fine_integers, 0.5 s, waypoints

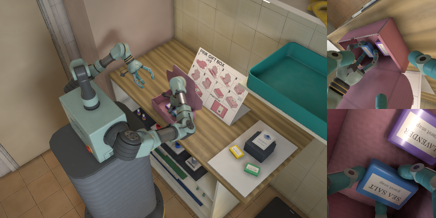R 518 29 835, -1 0 -100, 100 -7 -1, 52, tips 0 -33 146, 30 17 146, -31 17 146. L 456 251 967, 17 -65 -74, 6 76 -65, 82, tips 0 49 146, 42 -24 146, -42 -25 147. Base. Camera -220 -846 2191, 38 53 -76, 78 -63 -5
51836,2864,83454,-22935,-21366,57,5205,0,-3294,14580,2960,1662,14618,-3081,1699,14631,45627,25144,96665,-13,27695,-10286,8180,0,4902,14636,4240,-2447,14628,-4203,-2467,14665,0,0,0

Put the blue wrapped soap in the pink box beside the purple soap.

51780,2907,82070,-22932,-21403,-18,3711,0,-2419,14327,1498,1013,14129,-1481,1099,14131,45621,25201,96660,-15,27691,-10299,8127,0,4926,14638,4246,-2427,14623,-4192,-2455,14677,0,11,2
